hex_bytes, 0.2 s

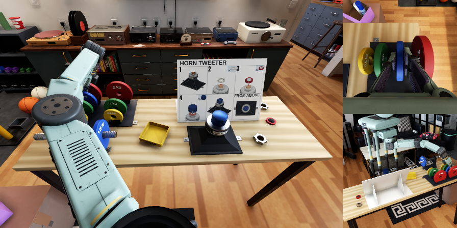R -454 435 600, -57 82 -2, -4 0 100, 16. Base. Camera 1351, 0 70 72, 100 0 0

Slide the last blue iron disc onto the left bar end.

85E7FF77A800800800FF5800800800
